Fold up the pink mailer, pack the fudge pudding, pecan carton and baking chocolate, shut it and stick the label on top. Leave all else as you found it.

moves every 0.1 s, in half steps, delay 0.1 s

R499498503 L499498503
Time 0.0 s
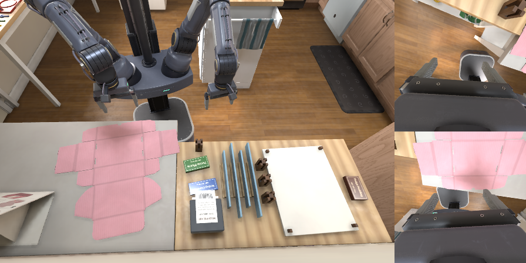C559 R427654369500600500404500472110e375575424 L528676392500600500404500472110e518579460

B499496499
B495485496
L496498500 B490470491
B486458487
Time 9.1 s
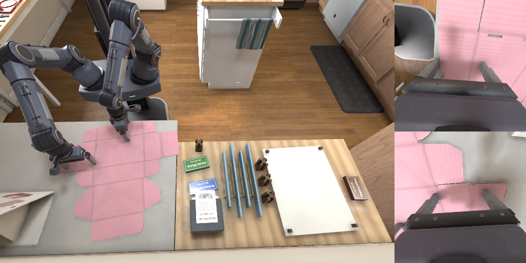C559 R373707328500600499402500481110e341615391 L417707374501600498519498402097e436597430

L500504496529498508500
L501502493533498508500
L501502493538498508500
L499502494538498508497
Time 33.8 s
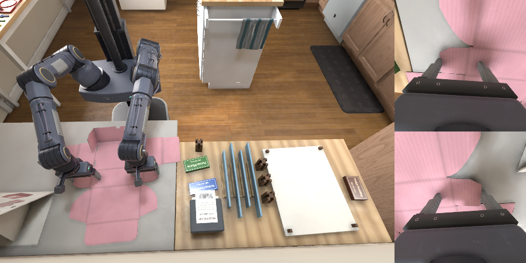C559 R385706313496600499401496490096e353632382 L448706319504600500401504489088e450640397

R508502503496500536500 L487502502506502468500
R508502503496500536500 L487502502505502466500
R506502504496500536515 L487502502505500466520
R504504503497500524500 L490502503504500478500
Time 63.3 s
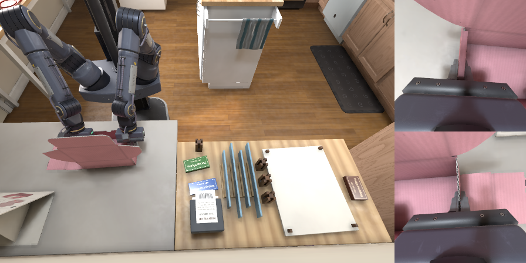C559 R378704338505586449401500490003e350596414 L432705343503591459400499491010e441600424

hold
hold
L496524497496502500490
L496514497
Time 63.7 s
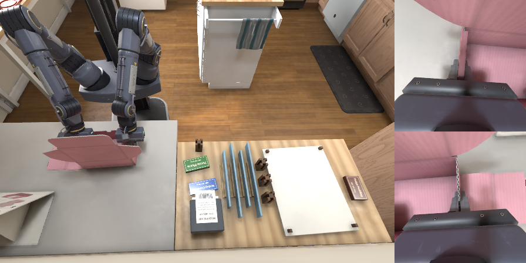C559 R378704338505586449401500490003e350596414 L432705343503591459400499491009e441601424

L496504497
R500512500494498501533 L496496497
L496494497
hold
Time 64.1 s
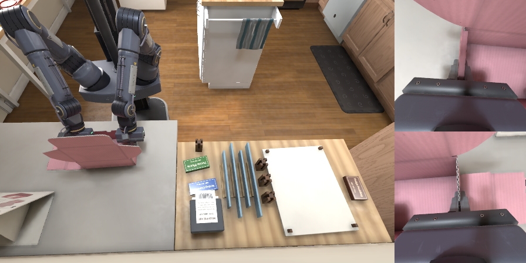C559 R378704338505586449401499490003e349596414 L432705343503591459400500491009e441600425

hold
hold
hold
R497508504
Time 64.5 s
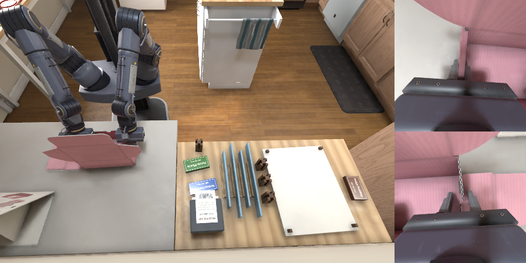C559 R378704338505586449401499489036e350596414 L432704342503591458400500492009e441600425

R496492513
R496470527
R496438540 L501498502
R491416552
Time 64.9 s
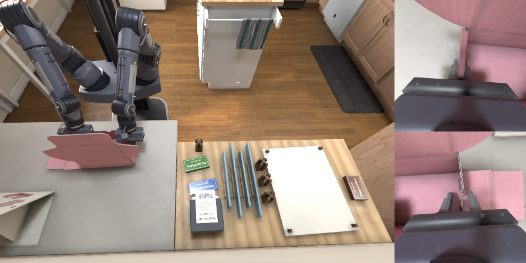C559 R377700342505585448401499489036e349594418 L432704342503591458400499492009e441600426

R476424546501502497500
R458440533504502494500
R430468509506500490500 L496500502
R409492493509500486500 L493500504
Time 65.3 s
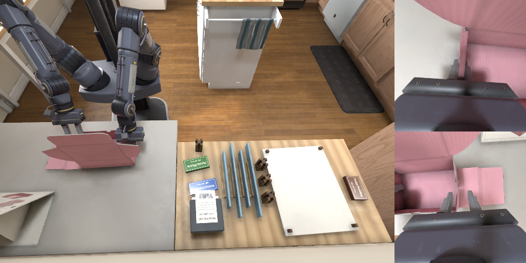C559 R371685350507585448401502490036e334587431 L432704342503591458400499492009e441600425

R398502485510500484500 L488500508500500504500
R395502484509500482472 L484498513499500507500
R395500484509500482500 L480498515497500508500
R398502485510500484500 L478498514500500509500
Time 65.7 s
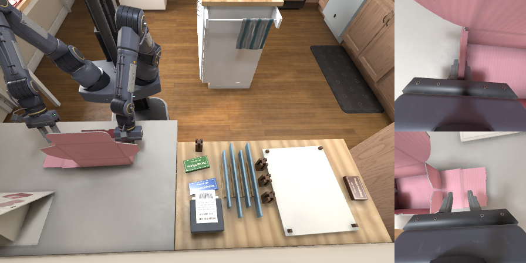C559 R346685346519587455402517491036e315589434 L428704344500590457400496492009e441599427

R400508484510500484500 L480498513500500509500
R407518485509500482500 L484500513499500507500
R427546490505500475500 L489500510497500508500
R446568496503500471500 L492498506497500508500
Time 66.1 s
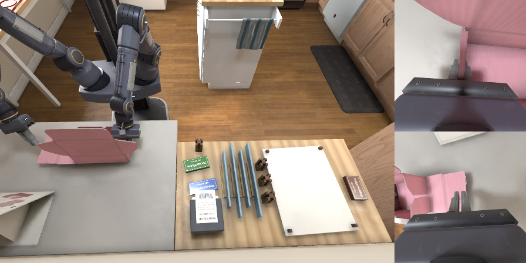C559 R328688343530587460405530492005e309592432 L425704346495590457401491492009e442598427

R463562499502500477500
R477544498501500484500 L499498503501500502500
R489524501500500491500 L501498502501500502500
R496512502500500496500
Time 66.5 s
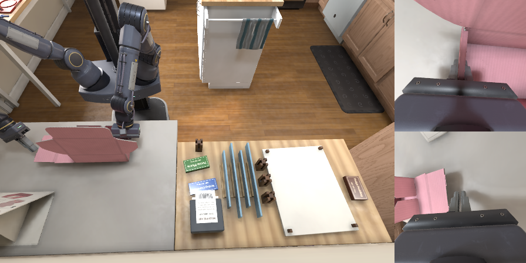C559 R321701343544581462411545493005e300600424 L424704347493590457401488492009e443598428

hold
hold
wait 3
L505500504
R504498503
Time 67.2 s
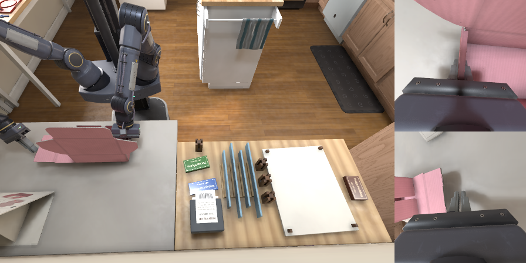C559 R320702343545581462411546493005e299601423 L424704347493590457401488492009e444598428

hold
hold
hold
R513498504499500494500
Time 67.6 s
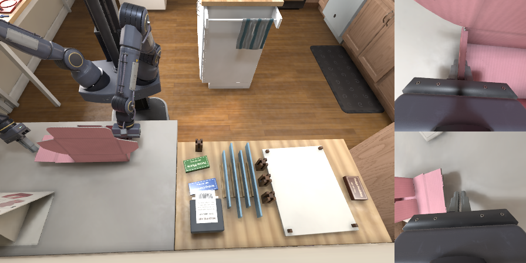C559 R321702343545581462411546493005e299601423 L424704347493590457401488492009e444598428

R529500508500500487500
R534502509502502483500
R531500509502502486500
R523492506500500491500 L501498502499500498500
